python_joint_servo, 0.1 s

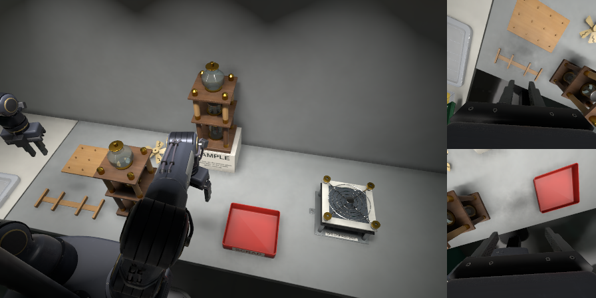R joints -1 -2 2 118 -21 67 23, 330 -258 1110, 0 0 -100, -21 -98 -1, 100. L joints -3 5 -11 106 -20 68 19, 377 319 1112, 0 0 -100, 35 -94 0, 30. Torso joints 586. Base. Camera -118 -473 1887, 63 15 -77, 21 -98 -2
right.servo_j([-0.020, -0.043, 0.026, 2.055, -0.375, 1.168, 0.410])
right.gripper.move(0.100)
left.servo_j([-0.054, 0.083, -0.200, 1.848, -0.356, 1.185, 0.340])
left.gripper.move(0.030)
torso.move(0.586)
base.move(0.000, 0.000, 0.000)

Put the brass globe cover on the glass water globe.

finish()
